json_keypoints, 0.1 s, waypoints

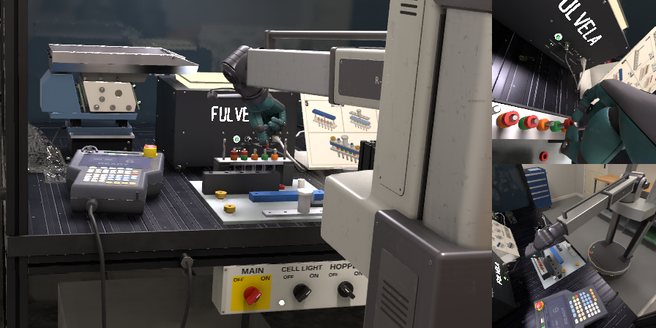R 898 37 102, -16 -27 -95, 86 -51 -1, 0, tips 18 36 105, 20 57 104, 7 32 70, -8 28 65, -16 31 56. Base. Camera -886 638 509, 93 -29 -23, -28 -96 6
{"arm": {"points": [918.0, 69.8, 215.9, 889.6, 42.6, 102.1, 906.8, 32.4, 102.0], "thumb": [18.2, 35.8, 104.8], "index": [20.4, 57.4, 104.4], "middle": [6.9, 32.3, 69.7], "ring": [-8.0, 28.1, 64.7], "little": [-16.5, 30.6, 56.1]}, "base": [0.0, 0.0, 0.000]}

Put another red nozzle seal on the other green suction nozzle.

{"arm": {"points": [917.7, 69.3, 204.5, 888.7, 42.6, 90.7, 906.4, 31.7, 90.6], "thumb": [17.8, 40.9, 101.2], "index": [20.5, 49.9, 99.5], "middle": [6.9, 32.0, 70.0], "ring": [-8.2, 28.2, 63.6], "little": [-15.8, 30.8, 57.7]}, "base": [0.2, 0.6, -0.001]}
